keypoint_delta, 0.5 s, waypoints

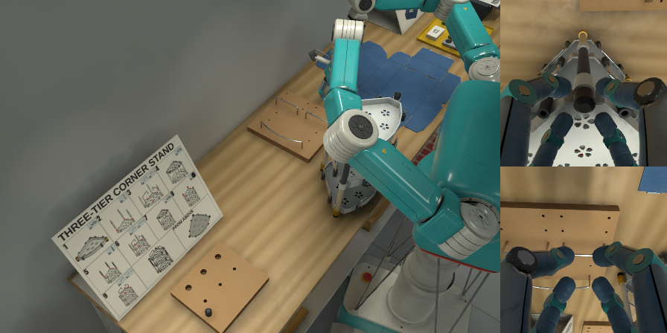R 302 1072 1318, -18 95 -25, 20 -21 -96, 26, tips 0 -20 123, 19 0 123, 0 20 123, -19 0 123. L 235 954 1022, 0 100 1, -13 -1 99, 32, tips 0 23 123, 23 0 123, 0 -22 123, -23 0 123. Camera 1268, 0 77 63, 100 0 0

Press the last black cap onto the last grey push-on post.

R500500500501499496499501504t500500500i500500500m500500500r500500500 L464488451500500505501499496t500500500i500500500m500500500r500500499
